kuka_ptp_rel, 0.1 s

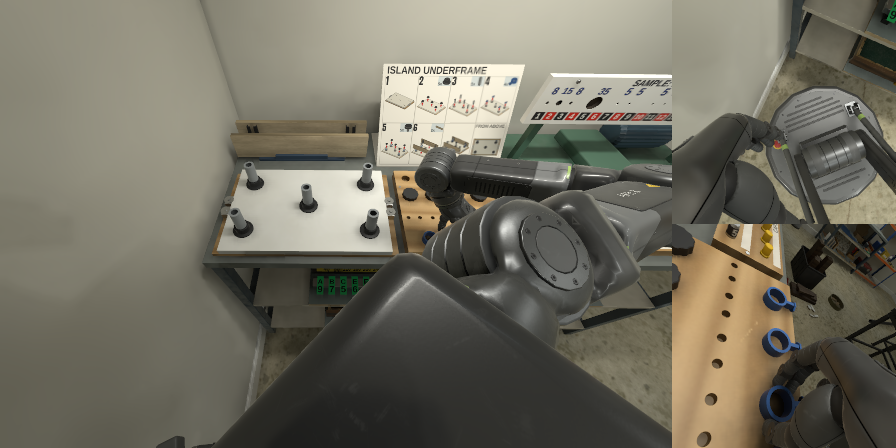R joints 109 118 -133 123 63 -110 172, 71 -526 866, 0 1 -100, -94 -33 0, 33, tips 15 21 125, 24 69 126, 6 69 126, -10 40 66, -22 39 59. L joints -34 10 -4 140 22 -102 28, 100 145 789, -61 -35 -71, -75 -2 66, 96, tips 15 12 123, 21 -106 124, 4 -106 125, -13 -107 122, -28 -104 102. Torso joints 335. Base. Head -46 54. Camera 44 -55 1416, 40 -42 -81, -72 -69 1

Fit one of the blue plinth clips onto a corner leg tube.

R: PTP_REL {A1 -0.89, A2 -0.45, A3 0.11, A4 -0.09, A5 0.14, A6 0.84, A7 0.14}
R: GRIP(16.5)
L: PTP_REL {A1 -0.04, A2 0.00, A3 -0.03, A4 -0.27, A5 -0.04, A6 0.25, A7 -0.08}
SET_torso({t1 1.4})
